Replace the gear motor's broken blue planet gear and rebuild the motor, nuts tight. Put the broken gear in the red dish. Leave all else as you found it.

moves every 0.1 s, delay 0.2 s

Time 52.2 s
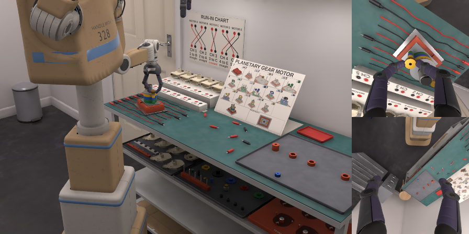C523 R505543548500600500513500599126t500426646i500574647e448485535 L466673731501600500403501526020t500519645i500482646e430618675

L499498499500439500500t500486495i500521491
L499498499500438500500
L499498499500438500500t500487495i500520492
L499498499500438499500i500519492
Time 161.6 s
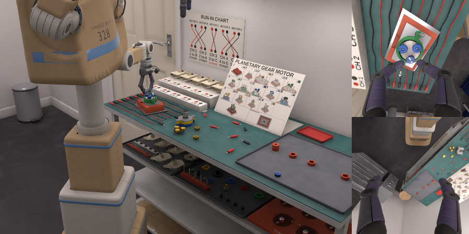C523 R505543548500600500513500599126t500426646i500574647e448484535 L456678744500600499442500418027t500522645i500478646e434617680

L499505499
L499502499
hold
hold
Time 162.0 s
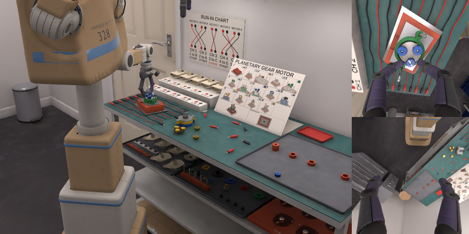C523 R505543548500600500513500599126t500426646i500574647e448484535 L456682744500600500442500418029t500523646i500478647e434617680

hold
Lt500494500i500506500
hold
Lt500494500i500506500
L499499498t500499499i500503499
Lt500496498i500507497
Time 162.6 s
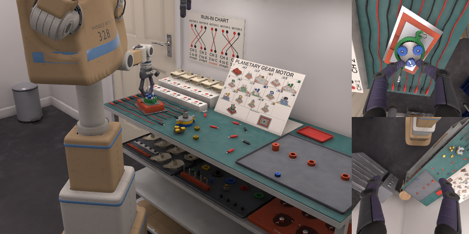C523 R505543548500600500513500599126t500426646i500574647e448484535 L457682744500600500442500418022t500519646i500481647e434617680

Lt500494498i500510496
Li500509497
L499497500t500495498
L499493500t500495498i500508497
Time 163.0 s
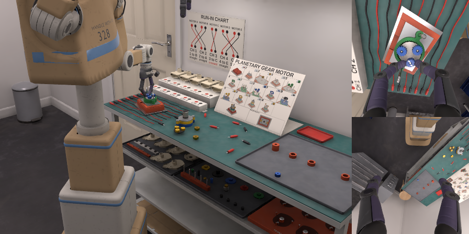C523 R505543548500600500513500599126t500426646i500574647e448484535 L457682743500600500442500418016t500516645i500484646e434617680

L499488499t500494498
L499482498i500509497
L499478499
L499474499
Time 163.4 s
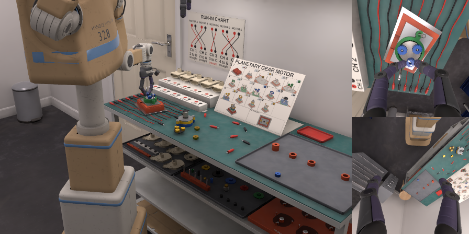C523 R505543548500600500513500599126t500426646i500574647e448484535 L457680743500600500442500418015t500516645i500484646e434617680

L500474499500501500500t500493498i500510497
L504479496500504500500t500492497i500512496
L509485492500510500500
L515489487500526500500
